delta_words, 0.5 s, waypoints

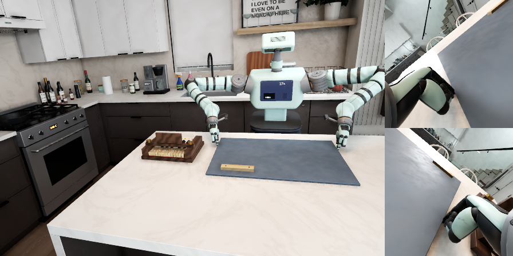R 95 530 1242, 14 98 -14, -27 -10 -96, 0, tips 18 37 68, 15 39 104, 5 37 62. L 665 529 1085, -20 98 -6, 25 11 96, 0, tips 18 -37 68, 14 -42 105, 5 -37 63. Base. Camera 1450, -3 33 95, 100 8 0

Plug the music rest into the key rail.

R left 4 near 53 tipnear 1 tipright 1t501501501i501500500m500500501 L left 25 down 1 near 52 tipaway 1 cw 1 tipleft 1t501500500i500500500m500500500 B500500500
